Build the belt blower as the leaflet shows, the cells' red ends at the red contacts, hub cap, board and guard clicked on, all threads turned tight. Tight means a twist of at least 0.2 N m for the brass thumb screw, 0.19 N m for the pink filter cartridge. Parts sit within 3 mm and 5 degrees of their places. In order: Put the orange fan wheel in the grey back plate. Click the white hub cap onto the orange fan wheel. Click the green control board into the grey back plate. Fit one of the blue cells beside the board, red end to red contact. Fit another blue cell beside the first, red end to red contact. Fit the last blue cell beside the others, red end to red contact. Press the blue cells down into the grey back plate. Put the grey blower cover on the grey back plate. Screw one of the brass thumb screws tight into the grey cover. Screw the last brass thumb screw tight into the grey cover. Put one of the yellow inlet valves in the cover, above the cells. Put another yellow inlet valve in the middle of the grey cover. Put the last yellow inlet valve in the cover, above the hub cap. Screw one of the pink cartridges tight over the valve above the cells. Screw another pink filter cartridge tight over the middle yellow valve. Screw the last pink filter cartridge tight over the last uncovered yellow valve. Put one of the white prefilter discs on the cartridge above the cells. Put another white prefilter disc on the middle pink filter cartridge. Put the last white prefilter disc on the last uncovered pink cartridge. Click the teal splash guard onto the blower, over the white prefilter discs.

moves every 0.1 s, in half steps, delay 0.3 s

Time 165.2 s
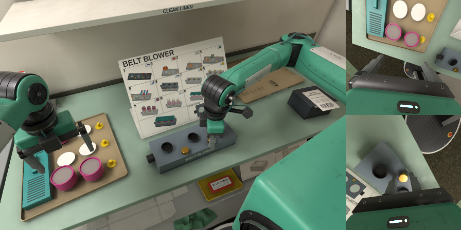C544 R527641360500600500506500400034e601588416 L427611323500600500585500553110e415568232

hold
hold
R504498498500548500466
R504498498500594500500
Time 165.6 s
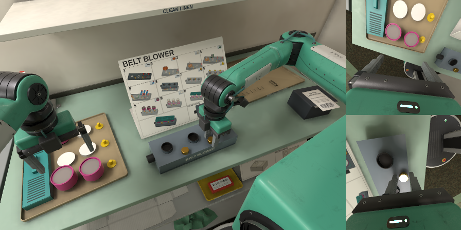C544 R527641360500600500545500411034e601586416 L427611323500600500585500553110e415568232

R502498499500614500500
R502498499502614499500
R502498499502616499500
R502498499500616500500
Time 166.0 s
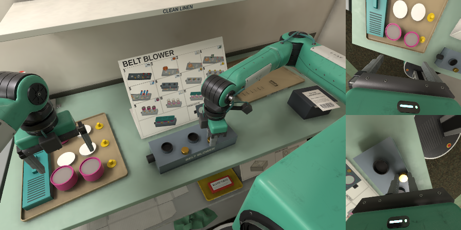C544 R527641360500600500505500400023e601587416 L427611323500600500585500553110e415568232

R502498499500616500500
R503498501502614499500e500504500
R503498501501614497500
R503498501501614497500
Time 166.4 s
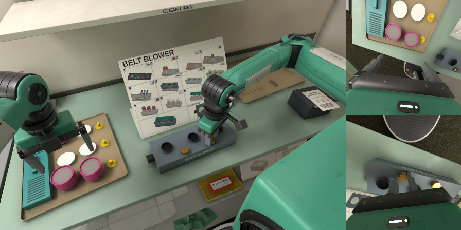C544 R527641360500600500429500429023e601589416 L427611323500600500585500553110e415568232

R504498498501614497500
R504498498502616499500
R504498498501614497500e495504498
R504498498501614497500
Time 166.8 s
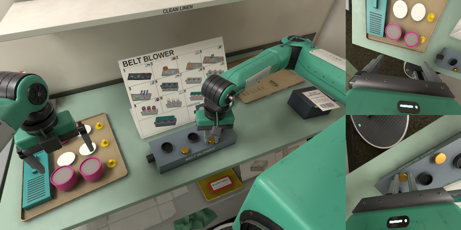C544 R527641360500600500400500505023e601591416 L427611323500600500585500553110e415568232

R504498498499616498500
R504498498499614498500
R504498498499614498500
R504498498499614498500
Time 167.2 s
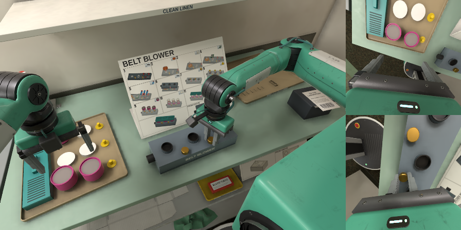C544 R527641360500600500436500577023e601592416 L427611323500600500585500553110e415568232

R504498498499614498500
R504498498499614498500
R504498498499616498500e496506497
R502498499499616498500
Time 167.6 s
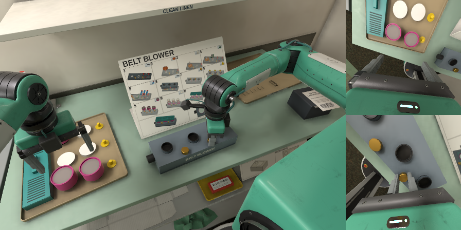C544 R527641360499600500514500599023e601594415 L427611323500600500585500553110e415568232

R502498499499614498500
R502498499499616498500
R502498499499616498500
R502498499499614498500
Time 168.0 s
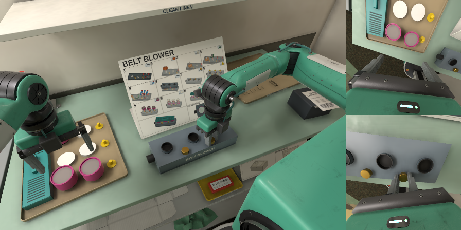C544 R527641360500600500582500557023e601596415 L427611323500600500585500553110e415568232

R502498499501616497500
R502498499501608497500
R504498498499570498500
hold
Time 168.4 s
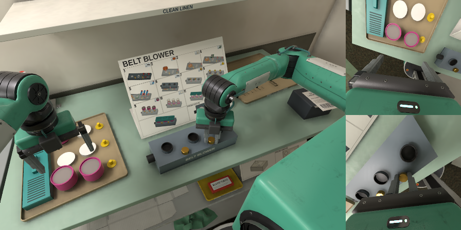C544 R527641360499600500597501477023e601599414 L427611323500600500585500553110e415568232

R504498498499504498500
hold
hold
R502498499499454498511
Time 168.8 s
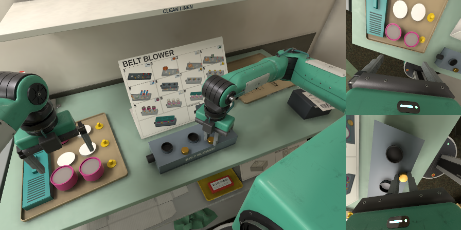C544 R527641360499600500580501440023e601601414 L427611323500600500585500553110e415568232

R502498499500408500500e500480504
R502498499500386500500
R504500500500384500500
R504498500498384501500
R504498500498386501500
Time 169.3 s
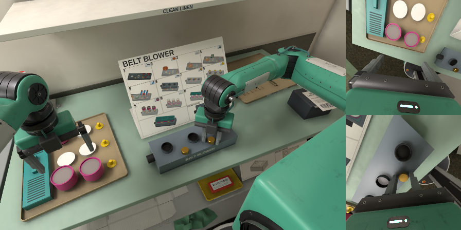C544 R527641360499600500597501477034e601600414 L427611323500600500585500553110e415568232

R502498499500384500500
R502500499501384502500
R502498499499386503500
R503498501498386501500
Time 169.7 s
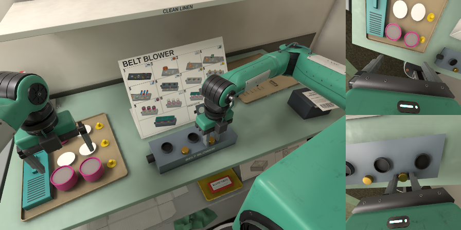C544 R528641360500600500588500548034e601597415 L427611323500600500585500553110e415568232

R503498501500386500500
R504500498501384502500
R504498498499386503500
R502498499498384501500
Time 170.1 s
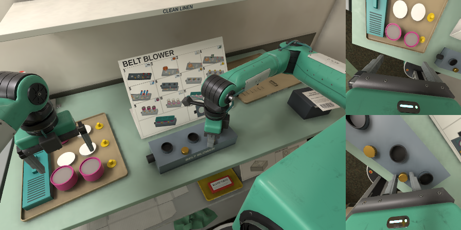C544 R527641360500600500513500599034e601595415 L427611323500600500585500553110e415568232

R502498499500386500500e499484503
R502498499500384500500
R502498499498384501500
R502498499498386501500
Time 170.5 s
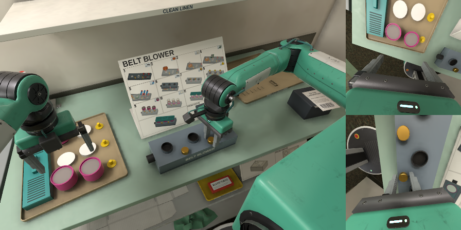C544 R527641360500600500444500583034e601593415 L427611323500600500585500553110e415568232

R503498501499386503500
R503498501499386503500
R502500499501386502500
R502500499500384500500
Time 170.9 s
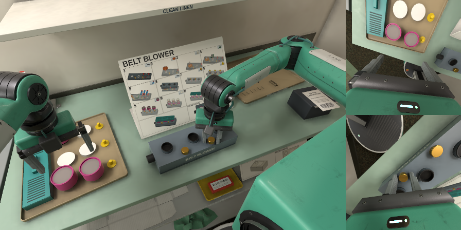C544 R527641360500600500400500503034e601590416 L427611323500600500585500553110e415568232

R504498498500384500500
R504498498498386501500e504488503
R504498498498386501500
R503498501501384502500
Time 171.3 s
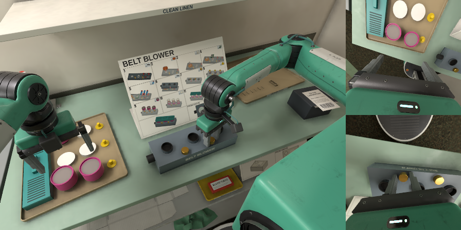C544 R527641360500600500430500428034e601589416 L427611323500600500585500553110e415568232

R502498499501386502500
R502500499500392500500
R502500499500430500500
hold
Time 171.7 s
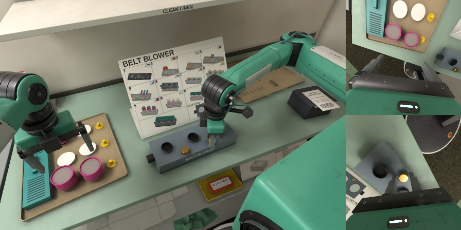C544 R527641360500600500495500400034e601587416 L427611323500600500585500553110e415568232

hold
hold
R502498499500546500466
R502498499500592500500
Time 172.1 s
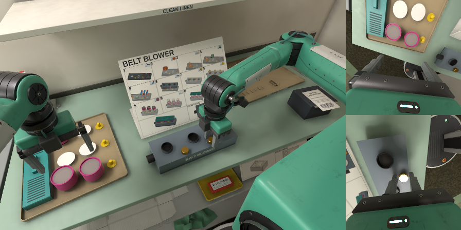C544 R527641360500600500546500411034e601587416 L427611323500600500585500553110e415568232

R502498499500614500500
R503498501500614500500e499502498
R503498501500616500500
R503498501502616499500
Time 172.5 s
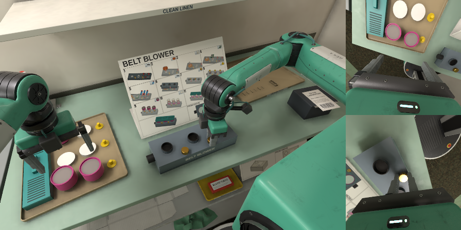C544 R527641360500600500506500400023e601587416 L427611323500600500585500553110e415568232

R504498498501614497500
R504498498501614497500
R504498498499616498500
R504498498502616499500
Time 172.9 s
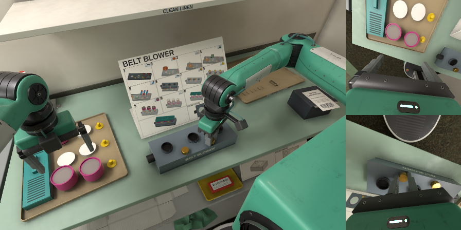C544 R527641360500600500430500429023e601588416 L427611323500600500585500553110e415568232

R504498498501614497500
R502498499499614498500
R503498501499616498500
R503498501499616498500e499506498
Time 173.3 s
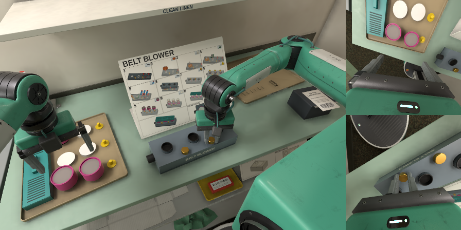C544 R527641360500600500400500504023e601590416 L427611323500600500585500553110e415568232

R502498499501616497500
R504498498499616498500
R504498498499614498500
R502498499499614498500
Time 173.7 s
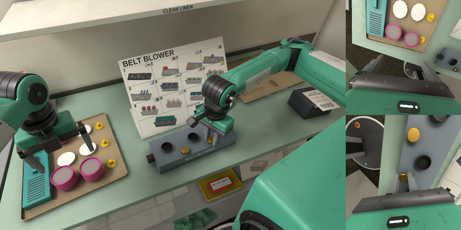C544 R527641360499600500428500569023e601592416 L427611323500600500585500553110e415568232

R502498499499616498500
R502498499500614500500
R502498499500614500500e499504498
R504498498500616500500
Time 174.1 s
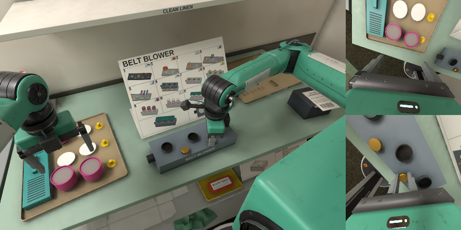C544 R527641360500600500503500600023e601594415 L427611323500600500585500553110e415568232

R504498498501616497500
R502498499501614497500
R502498499501616497500
R502498499501614497500
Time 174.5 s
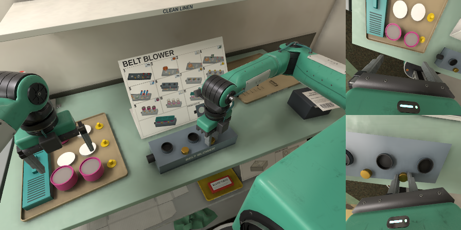C544 R527641360499600500582501557023e601596415 L427611323500600500585500553110e415568232

R504498498501614497500
R504498498499608498500
R504498498499568498500
R504498498499526498500
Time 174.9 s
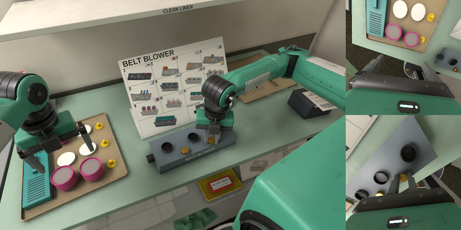C544 R527641360500600500599500488023e601599414 L427611323500600500585500553110e415568232

hold
hold
R502498499499456498511
R502498499500410500500
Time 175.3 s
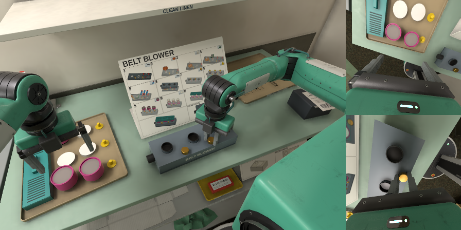C544 R527641360499600500580501440023e601601414 L427611323500600500585500553110e415568232

R502498499500388500500
R504500500500386500500
R504500500498388501500e501484502
R504498498498388501500
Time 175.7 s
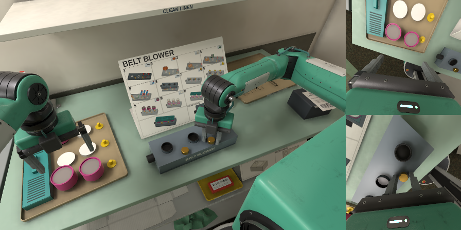C544 R527641360500600500594500467034e601600414 L427611323500600500585500553110e415568232

R502498499498388501500
R502498499501388502500
R503498501499386503500
R502498499499386503500
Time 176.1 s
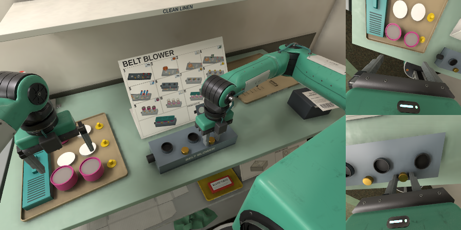C544 R528641360500600500584500555034e601597415 L427611323500600500585500553110e415568232

R502500499498388501500
R502500499500388500500
R503498501501388502500e498484501
R504498498499388503500
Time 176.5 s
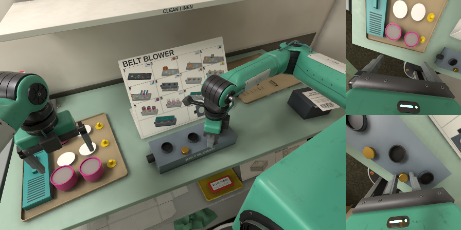C544 R527641360500600500517500599034e601595415 L427611323500600500585500553110e415568232

R504498498498386501500
R502498499498386501500
R503498501501388502500
R503498501501388502500
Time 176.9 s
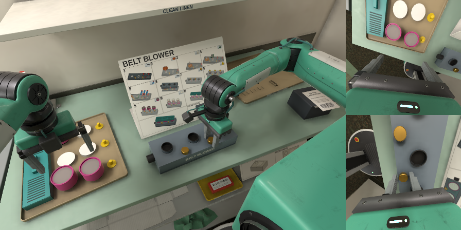C544 R527641360500600500449500586034e601592415 L427611323500600500585500553110e415568232

R502498499500388500500
R502498499498396501500
R502500499498432501500
hold
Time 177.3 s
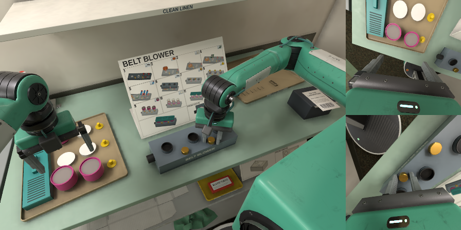C544 R527641360500600500401500511034e601591416 L427611323500600500585500553110e415568232

hold
hold
R504498498500500500466
hold
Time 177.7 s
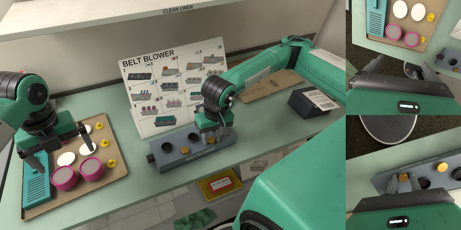C544 R527641360500600500404500471034e601590416 L427611323500600500585500553110e415568232

hold
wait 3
R503498501500538500500
R503500501502576499500e500502500
R503500501502594499500
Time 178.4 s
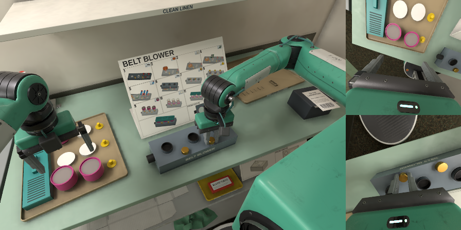C544 R527641360500600499404500471023e601590416 L427611323500600500585500553110e415568232

R503500501502594499500
R503502501502594499500
R503502501502594499500
R503502501501594497500
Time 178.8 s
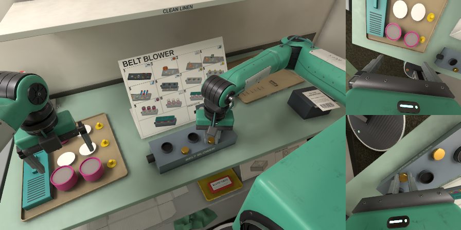C544 R527641360500600499401500515023e601591416 L427611323500600500585500553110e415568232

R502502499501592497500e498504501
R502502499501572497500
R502502499499552498500
R504502498500540500500
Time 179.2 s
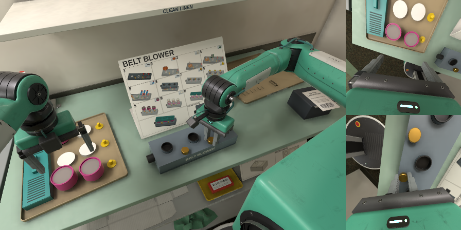C544 R527641360499600500433500574023e601593415 L427611323500600500585500553110e415568232

R504502498500538500500
R504502498499538498500
R502502499499538498500
R502502499500538500500
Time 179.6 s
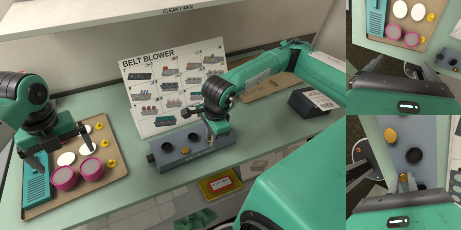C544 R527642360500600500470500595023e601593415 L427611323500600500585500553110e415568233

R502502499500538500500
R504502498500538500500
R504502498500538500500
R504502498500538500500
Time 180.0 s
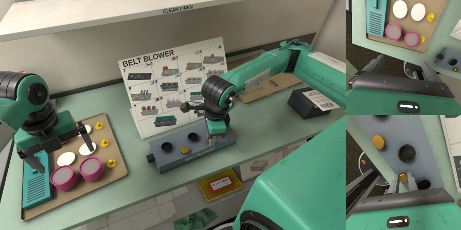C544 R527642360500600500497500600023e601594415 L427611323500600500585500553110e415568232

R504502498499538498500
R504502498499538498500
R504502498500538500500
R504502498500538500500
